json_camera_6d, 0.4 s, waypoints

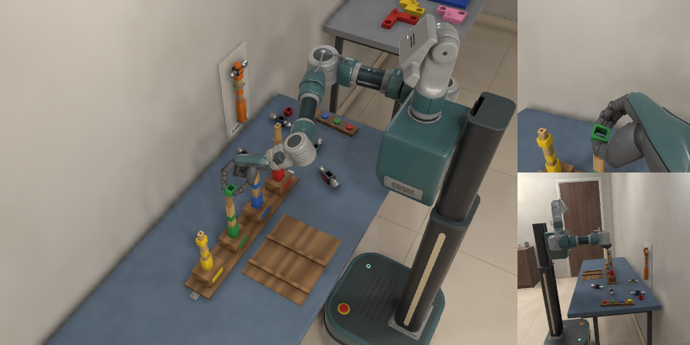R -75 45 1353, -49 83 28, -82 -55 19, 20, tips 15 31 123, 23 66 125, 6 66 125, -10 42 56, -22 42 51. Base. Camera 1304, -4 -67 -74
{"arm": {"position": [-0.075, 0.045, 1.353], "rotation": [-0.311, 0.140, -0.940, -0.817, -0.545, 0.189], "gripper": 0.020, "thumb": [0.015, 0.031, 0.123], "index": [0.023, 0.066, 0.125], "middle": [0.006, 0.066, 0.125], "ring": [-0.010, 0.042, 0.056], "little": [-0.022, 0.042, 0.051]}, "base": [0.000, 0.000, 0.000]}

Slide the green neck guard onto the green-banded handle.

{"arm": {"position": [-0.079, 0.049, 1.356], "rotation": [-0.311, 0.140, -0.940, -0.816, -0.546, 0.189], "gripper": 0.005, "thumb": [0.016, 0.045, 0.119], "index": [0.023, 0.060, 0.123], "middle": [0.006, 0.059, 0.123], "ring": [-0.010, 0.041, 0.057], "little": [-0.021, 0.042, 0.051]}, "base": [0.000, 0.000, 0.000]}
